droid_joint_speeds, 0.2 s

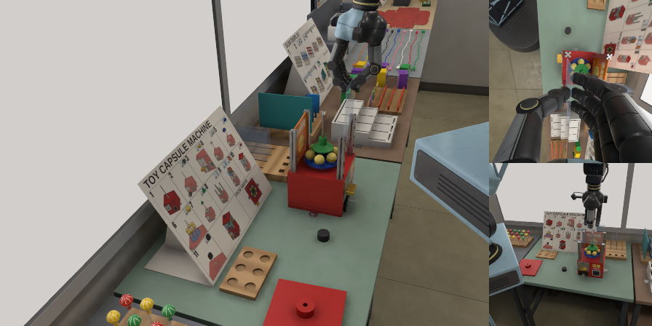R joints 41 34 61 124 -36 40 -6, 575 109 366, 2 12 -99, 66 75 10, 0, tips 0 -11 175, 30 9 177, 0 9 178, -30 9 178. Torso joints 694. Camera -342 672 785, 82 -24 -52, -32 -94 -7

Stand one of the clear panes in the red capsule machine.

[-0.13, -0.13, -0.10, 0.13, -0.14, -0.17, 0.20, 1.00, 0.000, 0.000, 0.000, 0.000, 0.000, 0.000, 0.000, 0.000, 0.000, 0.000, 0.000, 0.000, -0.001]
